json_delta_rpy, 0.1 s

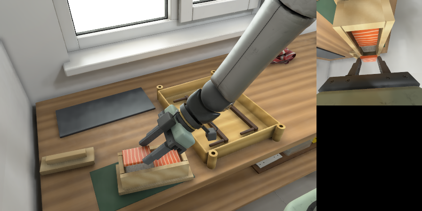R 347 -338 920, 76 -16 -63, 21 98 0, 48. Base. Camera 469 43 1384, -30 -72 -63, -91 41 -3

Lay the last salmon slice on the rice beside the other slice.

{"arm": {"position": {"x": 0.2, "y": 0.2, "z": -1.8}, "grip": 0.42}}
